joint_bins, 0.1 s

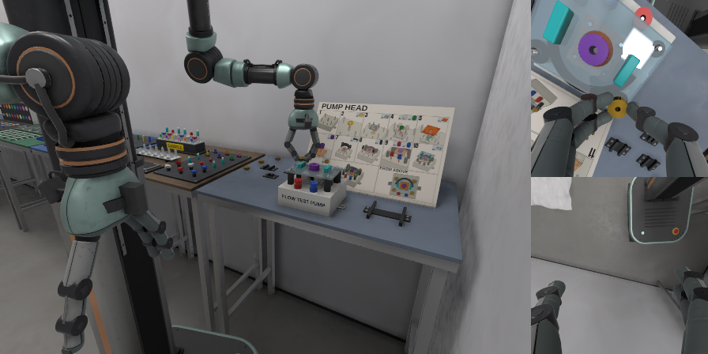R joints -44 19 125 13 -80 -79, 182 -290 137, 0 0 -100, 0 100 0, 126, tips 0 -75 146, 12 74 147, -12 74 147. L joints -17 21 106 20 -88 19, 323 333 123, -1 0 -100, -97 -24 1, 14, tips 0 16 145, 12 -15 146, -12 -15 146. Torso joints 945. Base. Camera 412 -512 374, -22 91 -35, 97 23 -2

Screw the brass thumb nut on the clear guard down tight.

128 128 128 128 128 128 255 128 128 128 128 128 128 128 128 128 128 128 128 128 129 85 0 128 133 130 128 125 130 128 125 129 128 128 128 128
